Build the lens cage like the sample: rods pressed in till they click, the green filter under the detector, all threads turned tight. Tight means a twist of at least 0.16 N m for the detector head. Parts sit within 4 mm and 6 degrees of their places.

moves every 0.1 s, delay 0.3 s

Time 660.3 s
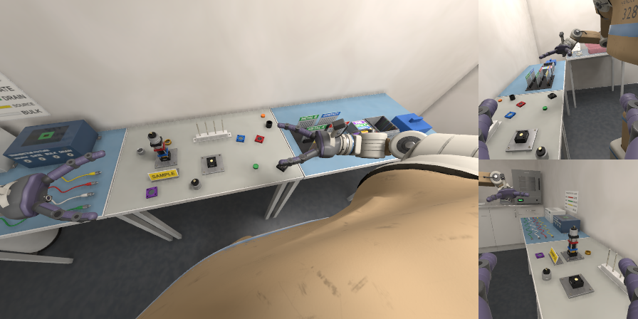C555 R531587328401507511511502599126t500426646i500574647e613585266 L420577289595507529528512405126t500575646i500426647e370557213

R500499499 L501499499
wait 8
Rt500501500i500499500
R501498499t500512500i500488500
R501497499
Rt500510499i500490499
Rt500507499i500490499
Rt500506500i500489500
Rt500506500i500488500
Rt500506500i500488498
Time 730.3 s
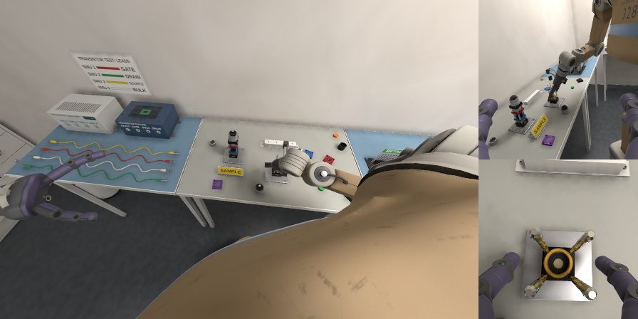C555 R542646344505587550599500490096t500443650i500555650e599594284 L420578289595507529528512405126t500575646i500426647e373562217

hold
R500491499t500512500i500488500
R500482499
R501474500t500511499i500489499
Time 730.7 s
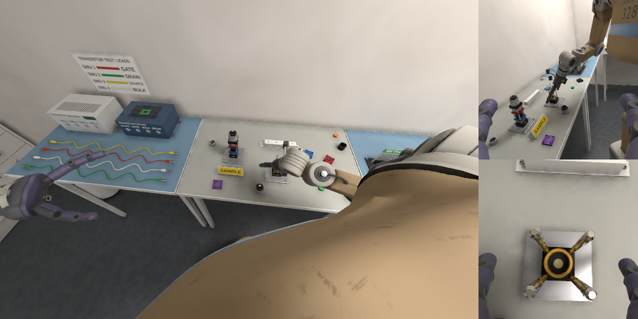C555 R542646344505587550599500490126t500425646i500574647e599594284 L420578289595507529528512405126t500575646i500426647e373562217

R503469501t500507499i500490499
R506467502500501500500t500506500i500489500
R510468505500503500500t500506500i500488500
R517475510500504499500t500506500i500488499
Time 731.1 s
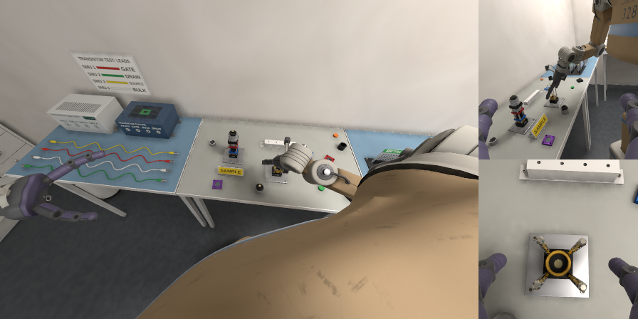C555 R542639345505587550599500490108t500437646i500562647e598596282 L420578289595507529528512405126t500575646i500426647e373562217

R523486515500505499500t500507500i500488495
R527498518501507500500t500508500i500488489
R530509519501508500500t500508500i500488486
R534517521501508499500t500508496i500496493
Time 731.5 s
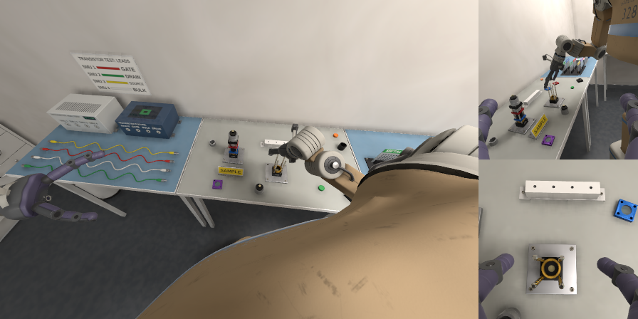C555 R546626347506587549599500486086t500445646i500548646e594598281 L420578289595507529528512405126t500575646i500426647e373562217

R536522523501508499500t500508493i500497494
R536526522501508499500t500508490
R536529522501508499500
R535531521501508499500t500503495
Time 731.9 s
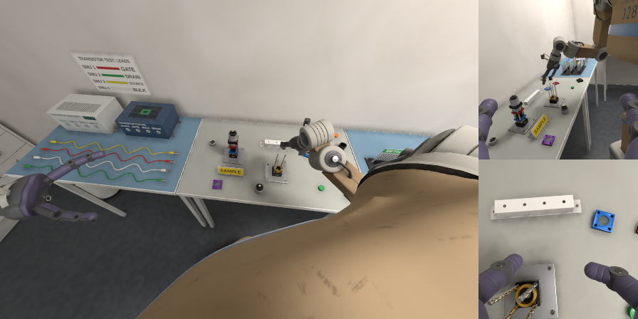C555 R559630356512587548597500476061t500455645i500533634e591601277 L420578289595507529528512405126t500575646i500426647e373562217

R533532520501508499500t500503496
R530531518501507500500t500503496
R526528516501506500500t500503499i500498499
R519520512501505499500t500502502i500494499
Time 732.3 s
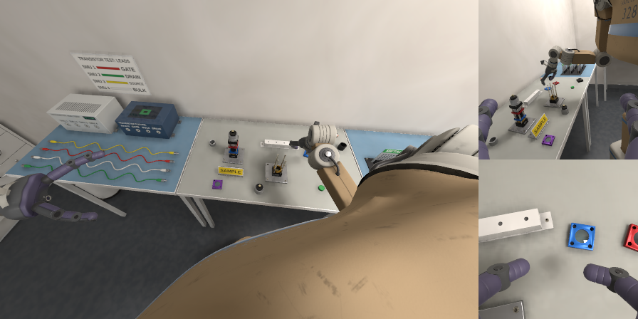C555 R574642366517587546594500465052t500464635i500532631e577606275 L420578289595507529529512405126t500575646i500426647e373562217

R513512508501503499500t500501499i500501500
R507505504t500500497i500502501
R502501501
hold
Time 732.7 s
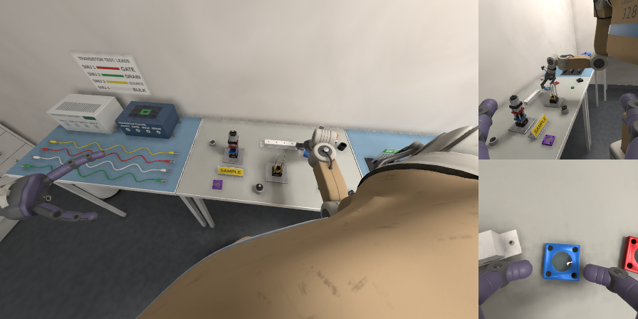C555 R585655373521587544590500456047t500467633i500530630e569607279 L420578289595507529528512405126t500575646i500426647e373562217

hold
R500500499
R500502499
R500504499
R500504500
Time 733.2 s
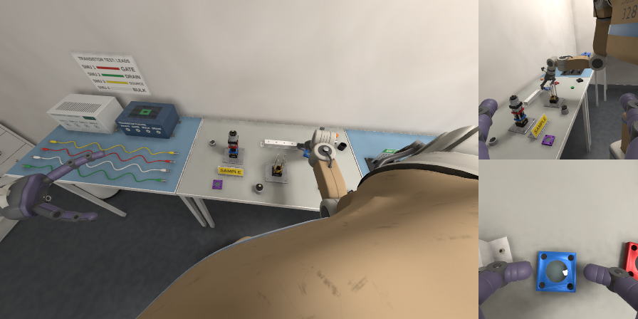C555 R587656374522587545589500455048t500467630i500532631e568607280 L420578289595507529528512405126t500575646i500426647e373562217

R500504500
R500505499
R500505499
R500504499
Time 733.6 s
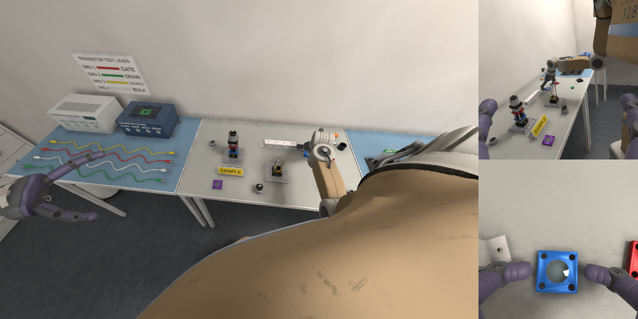C555 R587658374522587545589500455048t500467630i500532631e568607280 L420578289595507529528512405126t500575646i500426647e373562217

R500504499
R501499499
hold
hold
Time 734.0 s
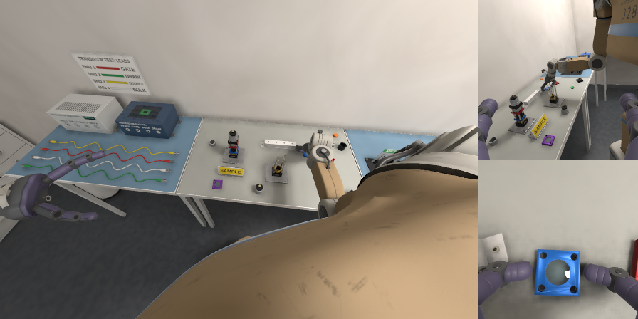C555 R587660374522586545589500455048t500467630i500532631e567607280 L420578289595507529528512405126t500575646i500426647e373562217

R500499499
hold
hold
Rt500505500i500495500
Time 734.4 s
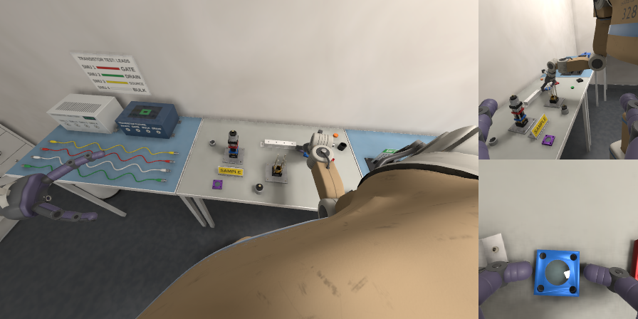C555 R587660374522587545589500455049t500467630i500532631e567607280 L420578289595507529528512405126t500575646i500426647e373562217

hold
Ri500495500
Rt500506500i500495500
Rt500501500i500499500
Rt500502499i500496499
Rt500503498i500493497
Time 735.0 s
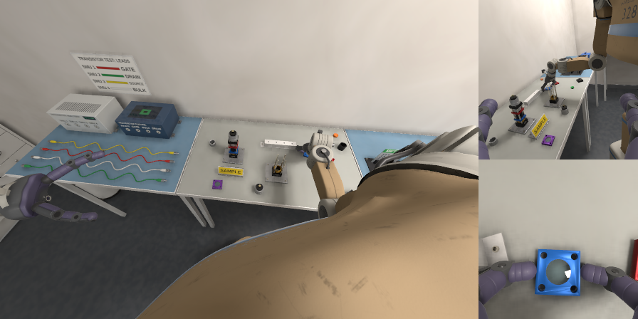C555 R587660374522587545589500455041t500471630i500528631e567607280 L420578289595507529528512405126t500575646i500426647e373562217

R501500499t500504498i500492497
R500501499
Rt500502499i500496499
R500501499t500502500
hold
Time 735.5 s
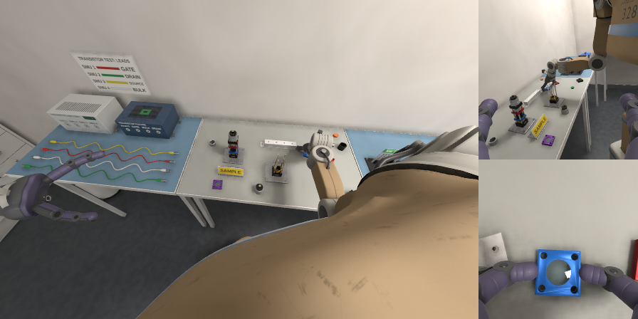C555 R587661374522587545589500455038t500473630i500527630e567607280 L420578289595507529528512405126t500575646i500426647e373562217

Rt500503499i500495499
Rt500504499i500494499
hold
Rt500505499i500493498
hold
R501500499t500504499
R501496499
R500490499
R499482498i500494499
R496476497t500502499i500496499
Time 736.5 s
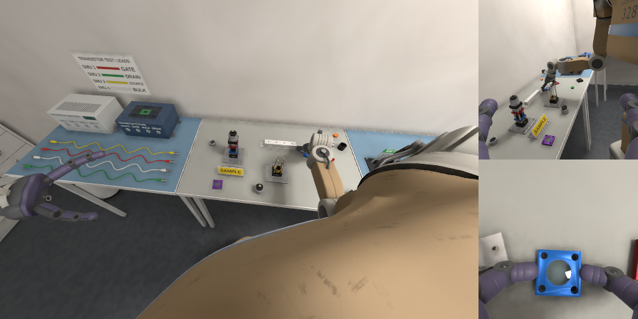C555 R587661374522587545589500455038t500473630i500527630e567607281 L420578289595507529528512405126t500575646i500426647e373562217

R490469493500498500500i500497500
R485463489500496500500i500496499
R480463487500495500500i500495499
R477464485500494500500t500503499i500494498
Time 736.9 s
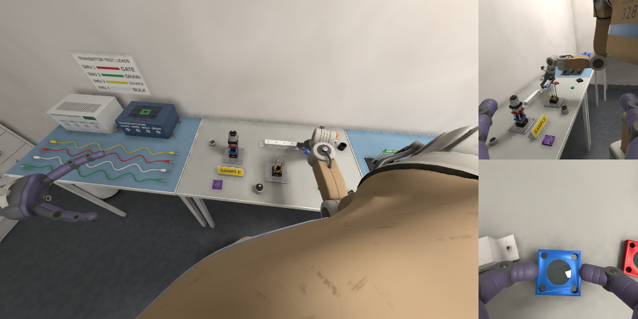C555 R585652373522587545590500456038t500473630i500527630e569607280 L420578289595507529528512405126t500575646i500426647e373562217

R473465482500493500500
R470468480499493501500t500504499i500493498e527490504
R466473478499492501500i500492497e521491506
R463479476499491500500e517492507
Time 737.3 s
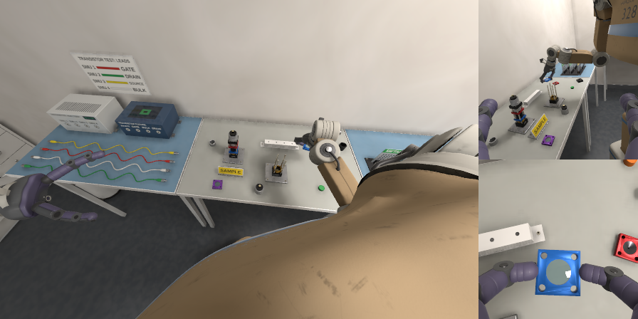C555 R576636367519586547593500463038t500473630i500527631e580605278 L420578289595507529528512405126t500575646i500426647e373562217

R462486475499490500500t500505498e512493507
R462492475500490501500
R463499476500491501500
R468503479499492501500
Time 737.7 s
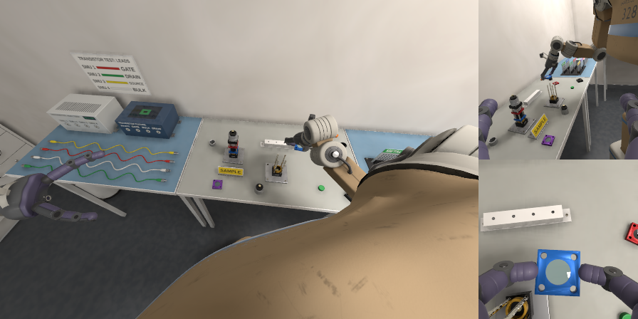C555 R560626357513586549597499475037t500473630i500527630e591600280 L420578289595507529528512405126t500575646i500426647e373562217

R477503485499494501500
R485502490500496501500
R493501495i500494498
Rt500503499i500496499
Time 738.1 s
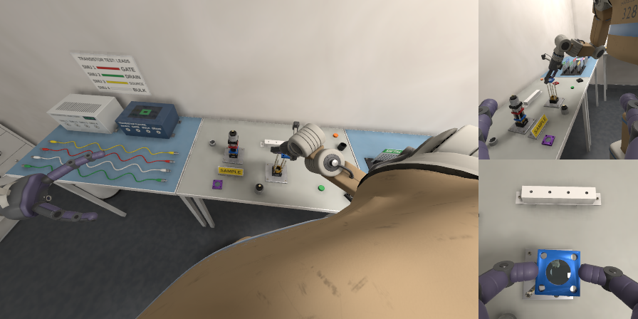C555 R545627348507587550599500487037t500473630i500527630e595597283 L420578289595507529528512405126t500575646i500426647e373562217

R500499499t500502499i500497499
hold
hold
R500499500
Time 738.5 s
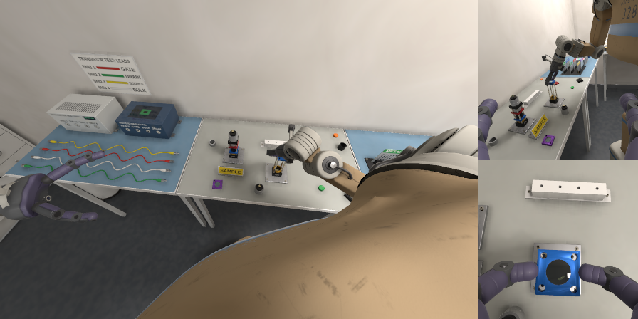C555 R542627346505587550599500490038t500473630i500527630e595597284 L420578289595507529528512405126t500575646i500426647e373562217

R500500500
R500502500
R500505499
R501508499
R501512499
